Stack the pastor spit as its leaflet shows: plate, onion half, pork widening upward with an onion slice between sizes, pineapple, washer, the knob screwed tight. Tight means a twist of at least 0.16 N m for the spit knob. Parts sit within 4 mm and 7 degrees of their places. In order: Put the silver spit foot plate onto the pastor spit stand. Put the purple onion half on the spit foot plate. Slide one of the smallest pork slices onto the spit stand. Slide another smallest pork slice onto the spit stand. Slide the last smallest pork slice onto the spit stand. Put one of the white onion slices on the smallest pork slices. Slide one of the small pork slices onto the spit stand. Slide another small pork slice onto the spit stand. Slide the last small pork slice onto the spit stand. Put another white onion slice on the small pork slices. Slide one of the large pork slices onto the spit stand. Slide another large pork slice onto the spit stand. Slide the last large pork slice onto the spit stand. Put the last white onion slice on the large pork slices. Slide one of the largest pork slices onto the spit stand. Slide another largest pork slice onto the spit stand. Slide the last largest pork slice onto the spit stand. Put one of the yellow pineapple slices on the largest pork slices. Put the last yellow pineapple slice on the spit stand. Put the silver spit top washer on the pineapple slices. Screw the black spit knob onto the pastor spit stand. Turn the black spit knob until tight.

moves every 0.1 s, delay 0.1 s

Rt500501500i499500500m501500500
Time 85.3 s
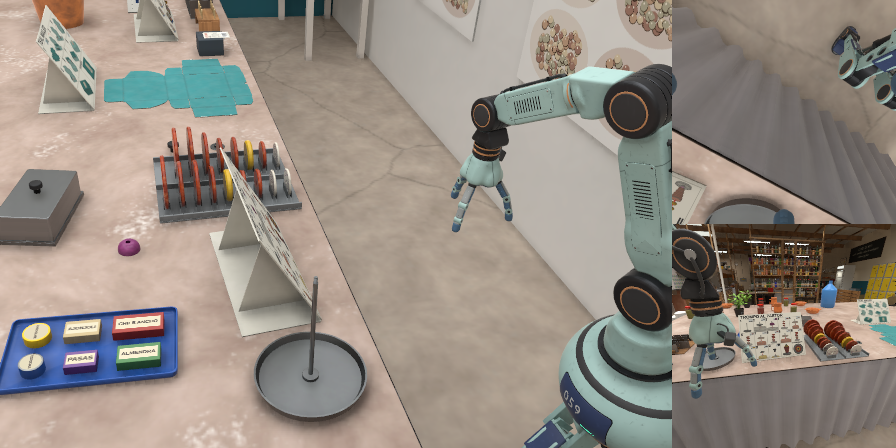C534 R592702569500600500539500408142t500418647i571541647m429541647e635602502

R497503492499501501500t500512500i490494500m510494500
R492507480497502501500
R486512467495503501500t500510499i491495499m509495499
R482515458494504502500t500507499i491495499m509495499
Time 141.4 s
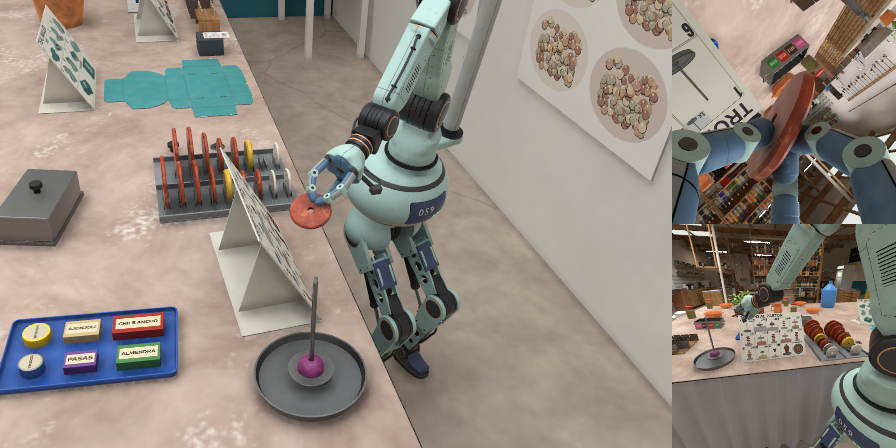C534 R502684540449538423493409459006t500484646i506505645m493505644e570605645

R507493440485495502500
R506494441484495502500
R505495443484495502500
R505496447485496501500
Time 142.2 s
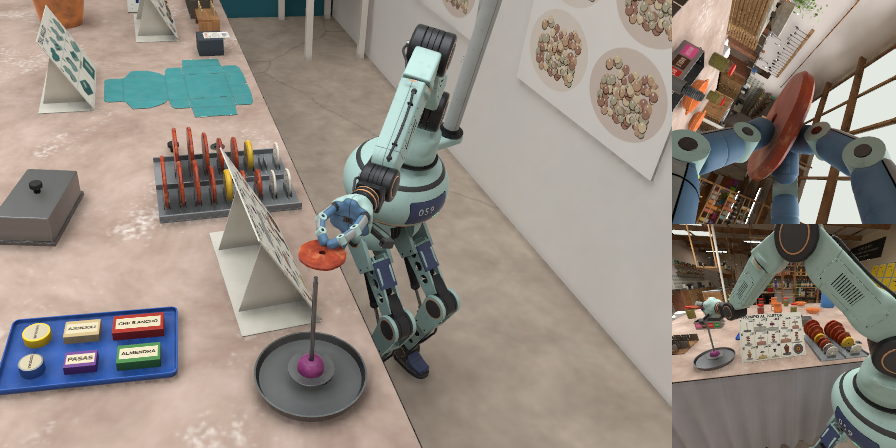C534 R508678494458501409501400499006t500484646i506505645m493505644e562627616

Ri494493495m504495497
R499500500
hold
hold
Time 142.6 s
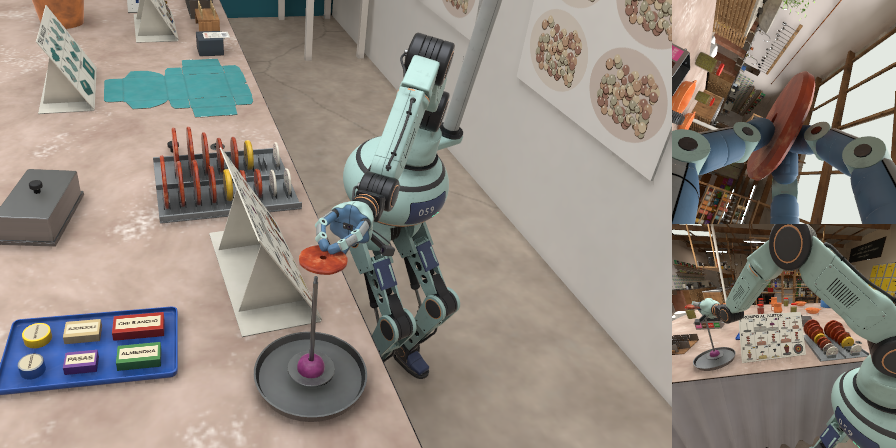C534 R508677491459496409501400503006t500484646i506505645m492505644e561630613

hold
R497510506503500500500
R494520512505500499500
R493521513505500499500
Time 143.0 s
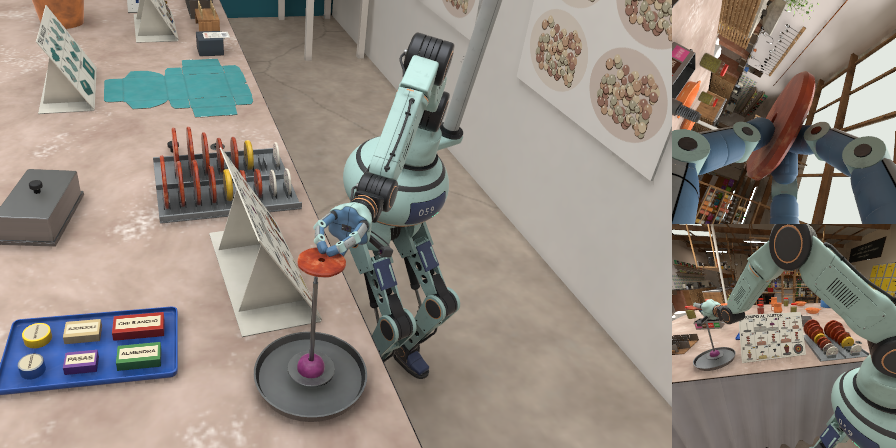C534 R507681492459499409501400500006t500484646i506505645m492505644e561630613

R494517510504500500500
R497510506
hold
hold
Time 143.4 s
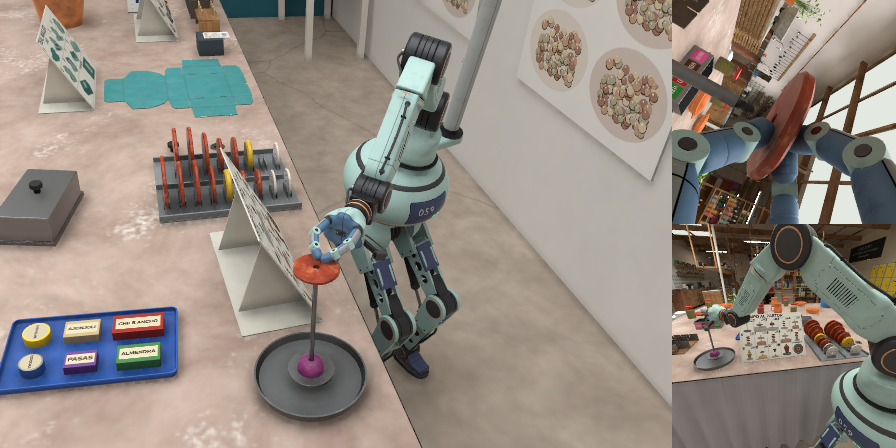C534 R505687496459503409501400496006t500484646i506505645m492505644e560629614

hold
R500501500
R500504500501500499500
R500505501
R500505501
R500506501i495492495
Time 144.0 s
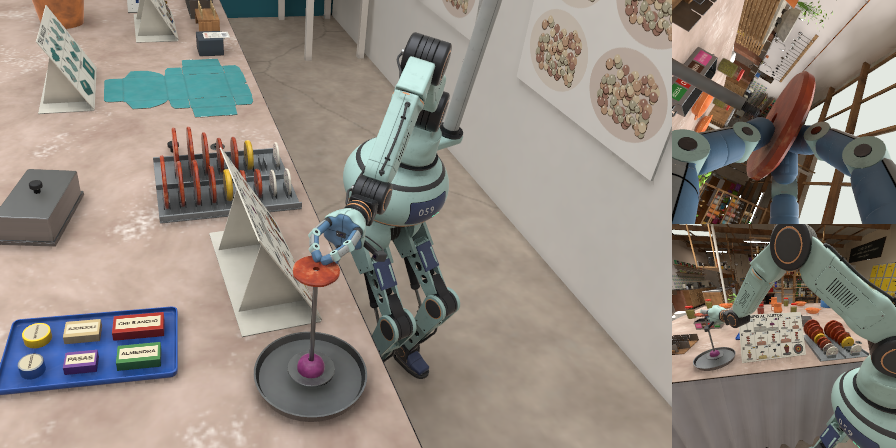C534 R505688496459505409500400495006t500484646i506505645m492505644e560630613

R500506500
R500506500
R500506500
R500505500
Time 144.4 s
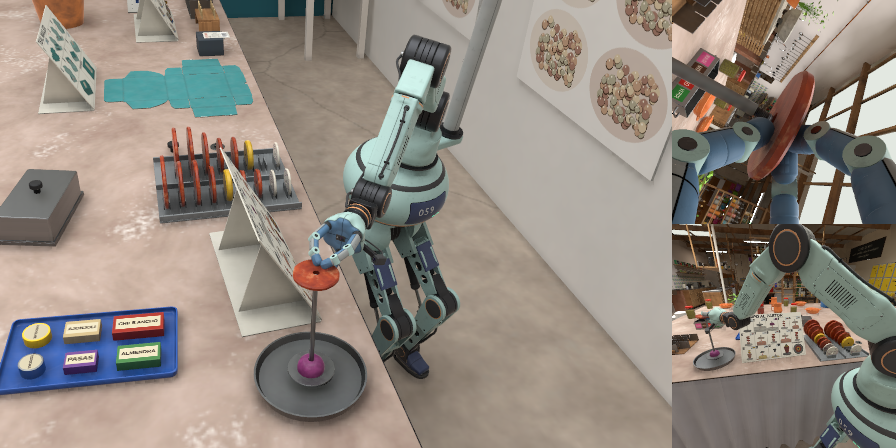C534 R505691496459505409500400495006t500484646i506504645m492505644e559631612

R500505500
R500505500
R500506500
R500506500
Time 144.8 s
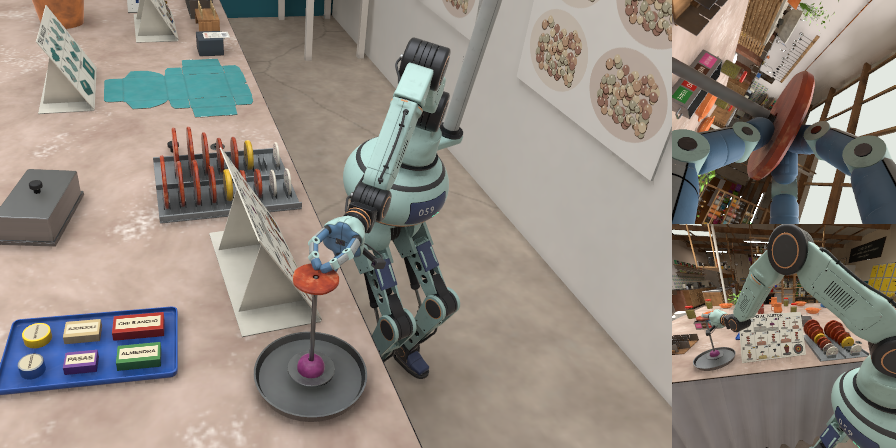C534 R505694496459505409500400495006t500484646i506504645m492505644e559633611

R500504500
hold
hold
R500512501501500500500
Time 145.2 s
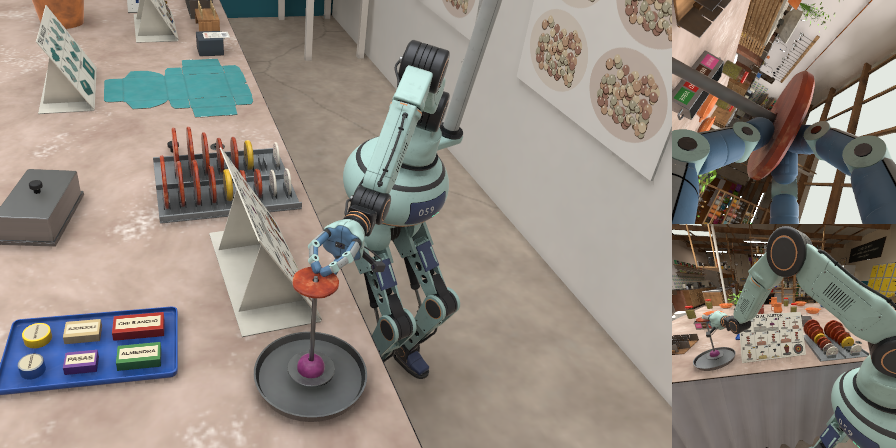C534 R505695496459505409500400495006t500484646i506504645m492505644e559633611

R500527501502500499500
R500540500503500498500i493495496m505496497
R500548499503500498500
R500552500504500498500
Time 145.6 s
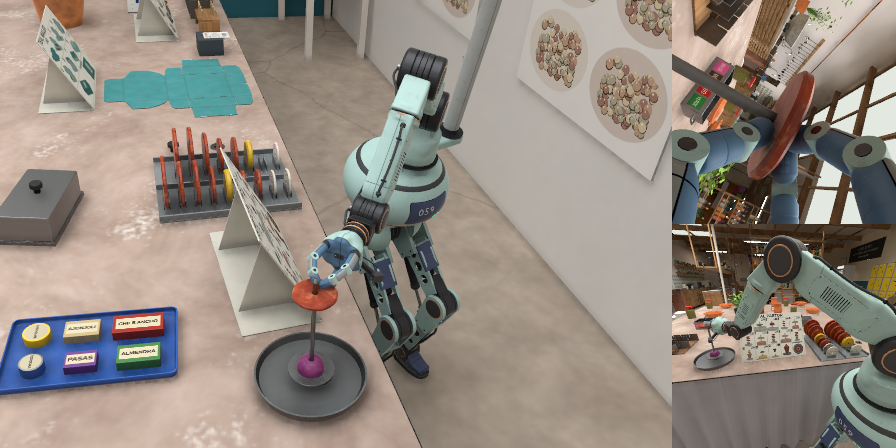C534 R505706497459508409498400492006t500484646i506505645m492505644e557638607

R501553500504500498500
R501550501503500498500
R500544500503500498500
R499535501503500499500
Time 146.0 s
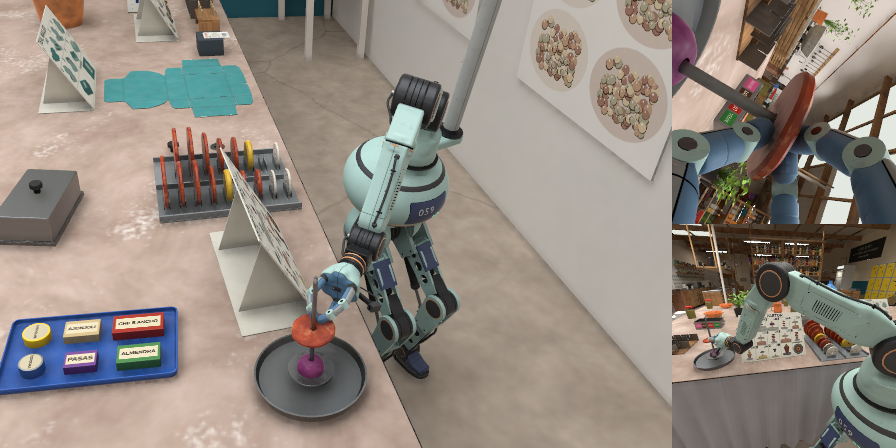C534 R505731496459514410495401486006t500484646i506505645m492505644e554654599

R500524501502500499500
R501512501
hold
R500500500
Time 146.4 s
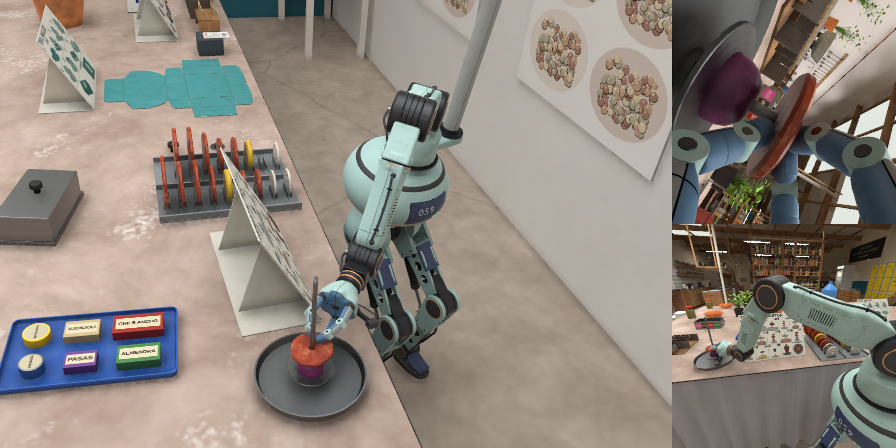C534 R505740496459517410494401484006t500484646i505505645m492505644e554659598

Ri494493495
R500500500501500500500t500506498i495495497m504497498
R500498499507500497500t500502499i498498499m501499499
R501497499514500494500t500499500i501501500m499501500
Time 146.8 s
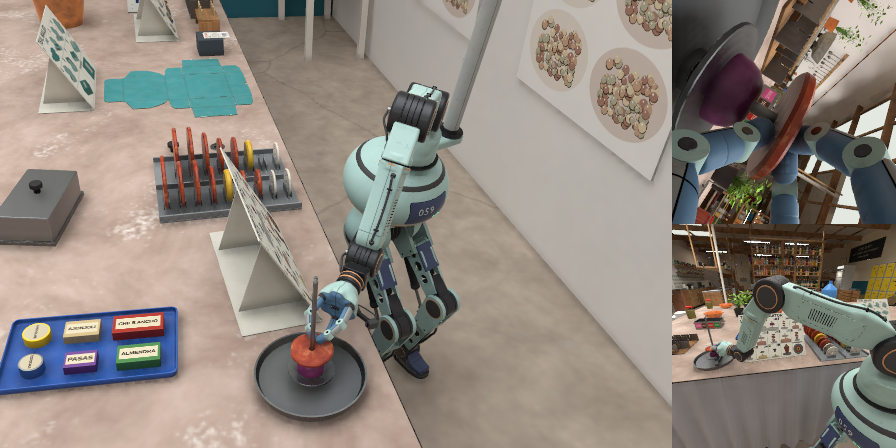C534 R505740496459518410494402484006t500484646i506505645m492505644e554659598

R501496500516500493500t500497500i503502500m497502500
R501497502515500494500t500496500i505502500m496502500
R502499506509500496500t500491499i514506500m490505501
R503500508t500492499i512506501m490505502
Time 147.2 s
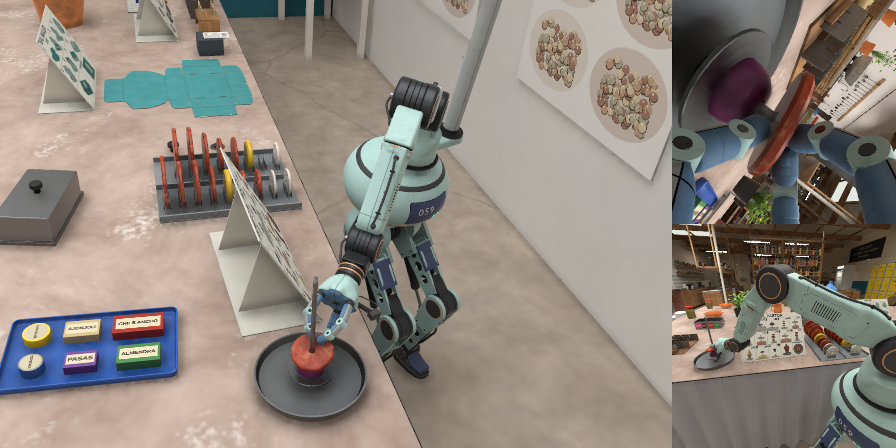C534 R505740496462539416485408464013t500480647i508507645m490507644e555650601

R504500510501500500500
R505500512t500498500i504502501m496502501
R506500513t500501501m498501501
R506500514t500503501
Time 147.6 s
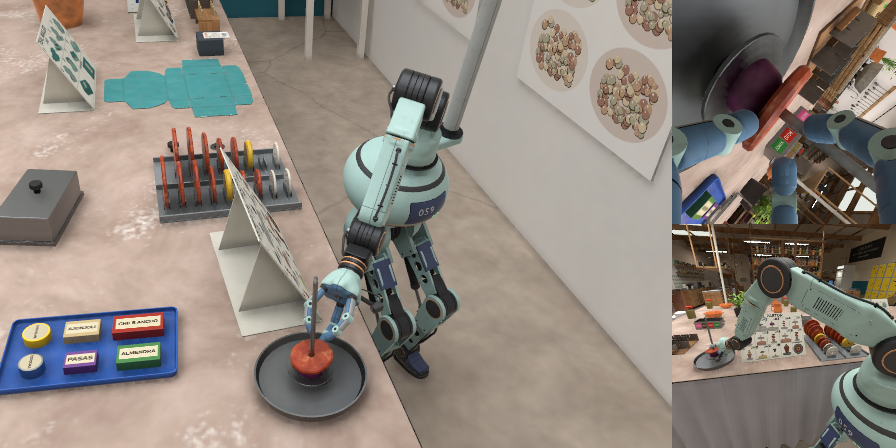C534 R507740501463542417484409461033t500472646i520512646m480512646e556647603

R508500518
R509499524t500502500i501500501m499500500
R507492529504501500500
R504486535508502499500
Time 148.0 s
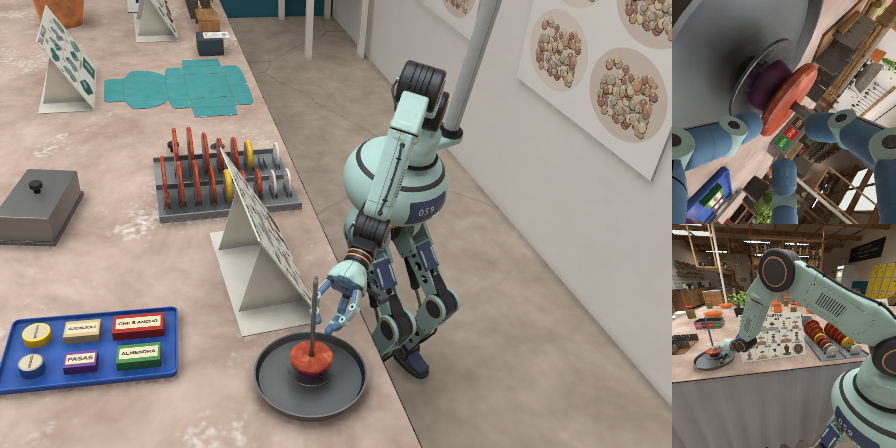C534 R511739509463542417484409461033t500475647i521513646m479512647e558642605

R499483544511503499500
R494485550512503499500
R489488553513504498500
R486491554513506498500
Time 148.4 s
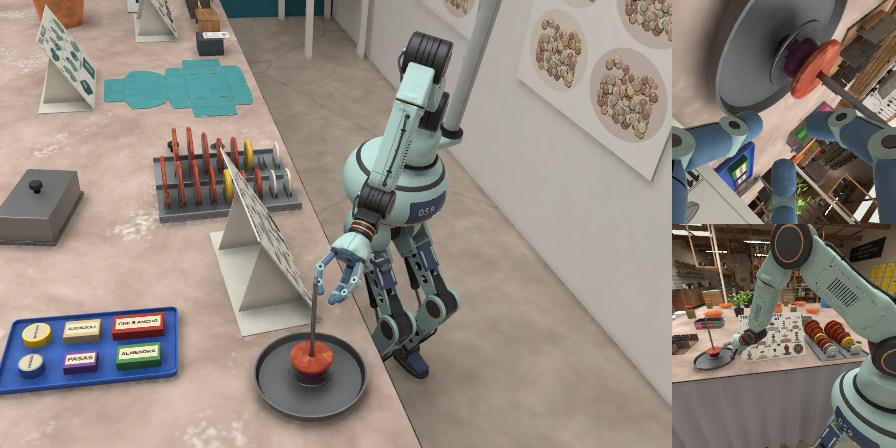C534 R510733531460556427480417448033t500475647i521513647m479512646e561624619

R484492554512507498500
R483494554512507497500
R482495554512508496500
R481495553511509496500
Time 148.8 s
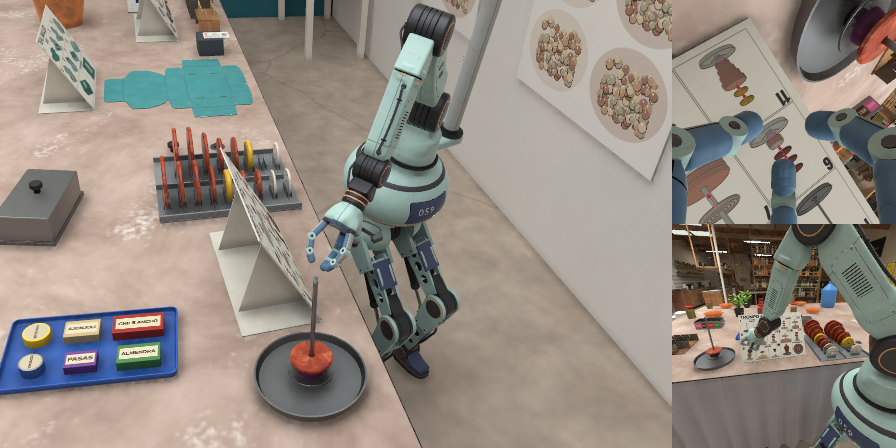C534 R504730555457569442471428436033t500475647i521513647m479512646e561614631

R481496553510509496500
R480496553510509496500
R479497553510510496500
R479498553510510495500
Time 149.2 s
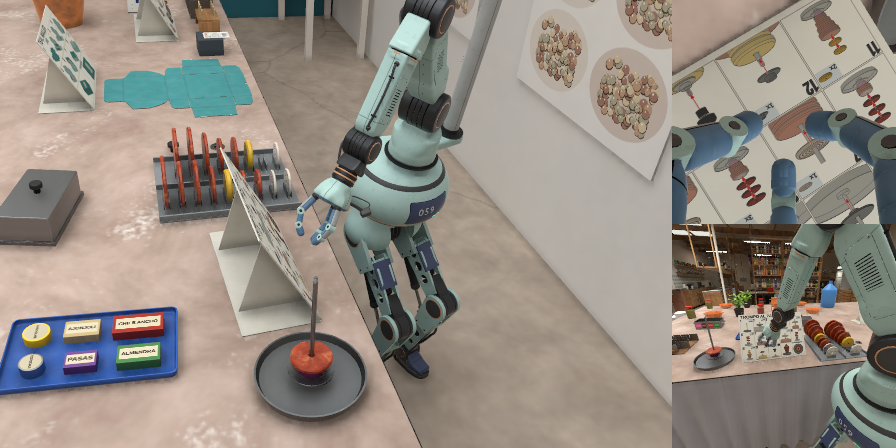C534 R497729576455578456460438432033t500475647i521513647m479512646e561609638

R478499555509511493500
R476499558509512493500
R476500557508512492500
R475500556508513492500
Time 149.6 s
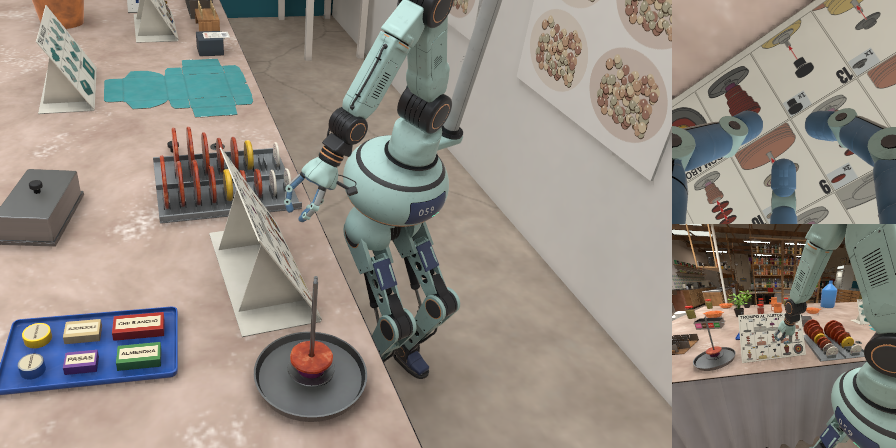C534 R489728600457586474444452433033t500475647i521513647m479512646e560605647

R475501555507513491500
R475501554507513491500
R475501552506513490500
R474502552505513489500
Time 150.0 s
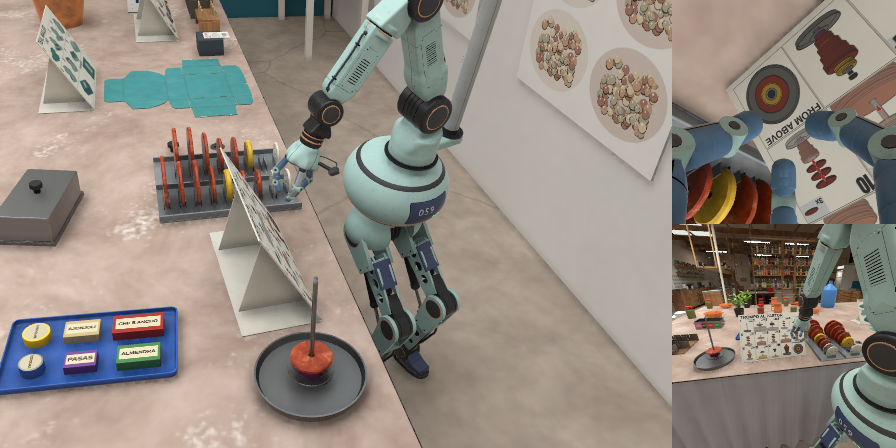C534 R479728627468594491425469442033t500475647i521513647m479512646e551604653

R473503550504513489500
R471504550504513489500
R470506550502512488500
R470507546501512489500
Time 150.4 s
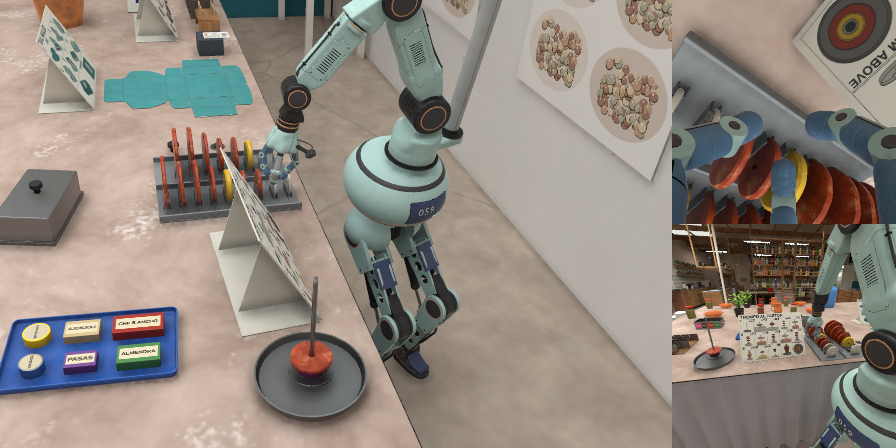C534 R469730647482598499412483455033t500475647i521513647m479512646e541606658

R472509541500511490500
R477510533500508492500
R482509526500506495500
R488507517500504497500
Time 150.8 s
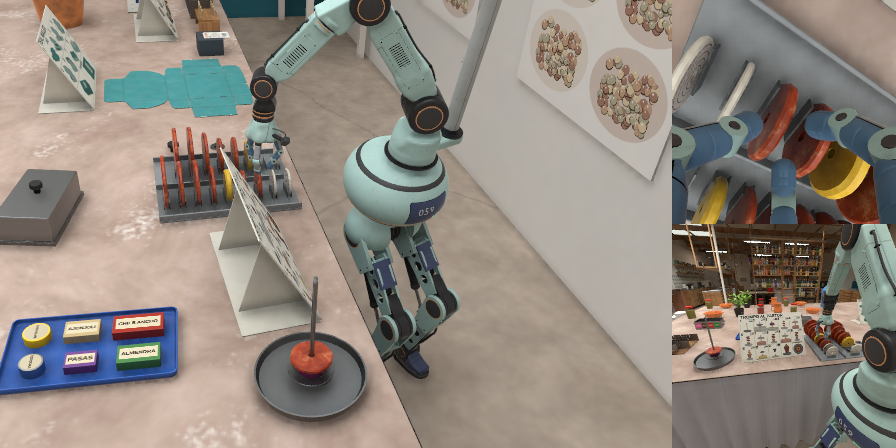C534 R458733665497600500405497469033t500475647i521513647m479512646e525613665

R495504508
R499501502
hold
hold
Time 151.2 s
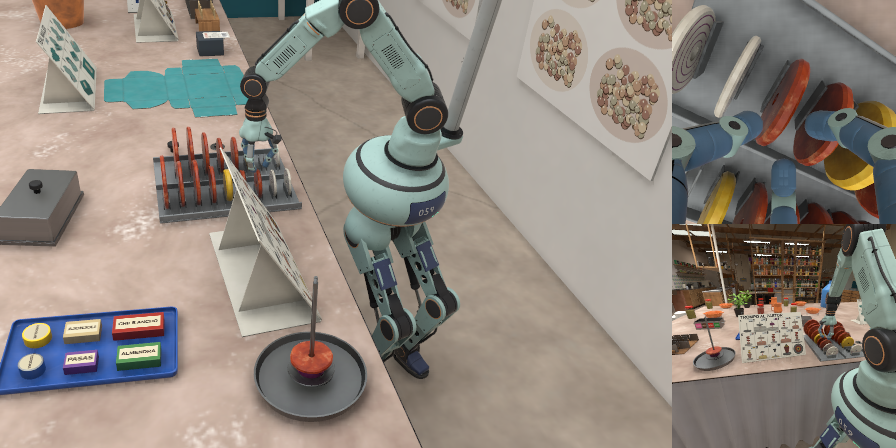C534 R455735669500600500404500473033t500475647i521513647m479512646e521615667

R499511500
R498521500500501500500
R498522500
R499518500
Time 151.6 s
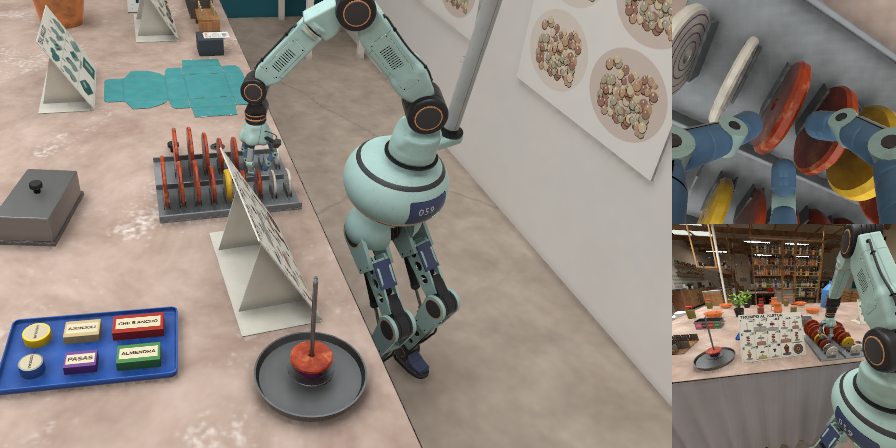C534 R455740669500600500404500473033t500475647i521513647m479512646e518617667

R500511500
hold
hold
hold
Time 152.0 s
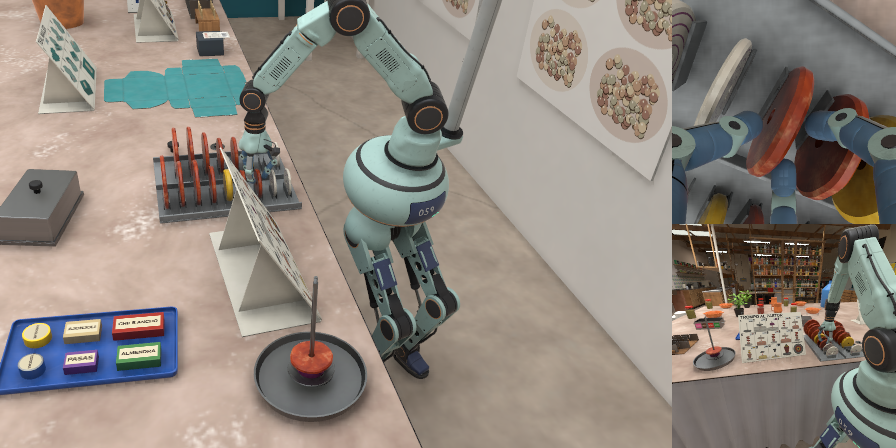C534 R454745669500600500404500473033t500475647i521513647m479512646e515620667

Rt500506500i495497500m504498500
hold
Rt500506500i495497500m504498500
Rt500506500i495497500m504498500
Rt500506500i495497500m504498500
